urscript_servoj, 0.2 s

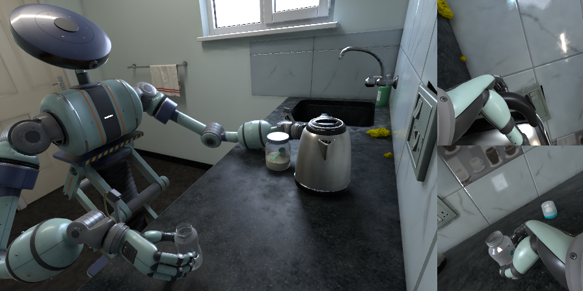R joints 15 42 -17 121 -152 50 -86, 583 -204 50, 46 75 -47, 85 -53 0, 45, tips 15 15 125, 21 75 126, 4 76 126, -12 73 122. L joints 46 21 -2 54 112 -34 18, 794 312 159, 45 -83 33, -89 -45 9, 96, tips 24 29 116, 23 -81 105, 5 -84 111, -14 -78 106. Torso joints 293. Camera 884 -471 481, -50 75 -43, 85 51 -11
servoj([0.2614, 0.7388, -0.2901, 2.1177, -2.6536, 0.8699, -1.5095]) # right
rq_move(135) # right
set_thumb([0.015, 0.015, 0.125]) # right
set_index([0.021, 0.075, 0.126]) # right
set_middle([0.004, 0.076, 0.126]) # right
set_ring([-0.012, 0.073, 0.122]) # right
servoj([0.8102, 0.3683, -0.0315, 0.9451, 1.9491, -0.5876, 0.3080]) # left
rq_move(0) # left
set_thumb([0.024, 0.029, 0.116]) # left
set_index([0.023, -0.081, 0.105]) # left
set_middle([0.005, -0.084, 0.111]) # left
set_ring([-0.014, -0.078, 0.106]) # left
set_torso([0.293])

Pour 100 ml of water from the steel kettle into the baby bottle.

rq_move(145) # right
set_thumb([0.015, 0.018, 0.125]) # right
set_index([0.021, 0.073, 0.126]) # right
set_middle([0.004, 0.074, 0.125]) # right
set_ring([-0.012, 0.072, 0.122]) # right
servoj([0.8106, 0.3684, -0.0312, 0.9443, 1.9491, -0.5880, 0.3075]) # left
rq_move(11) # left
set_thumb([0.024, 0.031, 0.115]) # left
set_index([0.024, -0.076, 0.108]) # left
set_middle([0.003, -0.079, 0.114]) # left
set_ring([-0.015, -0.073, 0.109]) # left
